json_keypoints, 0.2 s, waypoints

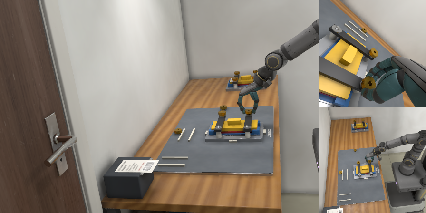R 396 -74 837, 0 0 -100, 96 -30 0, 22, tips 12 23 104, 21 56 106, 5 58 105. Base. Camera 285 1287 1338, 30 -90 -31, -95 -27 -14
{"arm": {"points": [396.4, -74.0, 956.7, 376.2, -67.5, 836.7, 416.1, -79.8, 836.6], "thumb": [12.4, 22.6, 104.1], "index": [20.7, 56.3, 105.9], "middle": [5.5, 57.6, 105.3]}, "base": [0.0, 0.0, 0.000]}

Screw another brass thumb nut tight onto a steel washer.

{"arm": {"points": [397.2, -73.0, 956.5, 387.6, -63.8, 836.5, 406.0, -83.4, 836.5], "thumb": [15.1, 35.3, 100.5], "index": [19.5, 47.9, 103.6], "middle": [5.3, 51.1, 103.2]}, "base": [-0.2, -0.1, 0.000]}
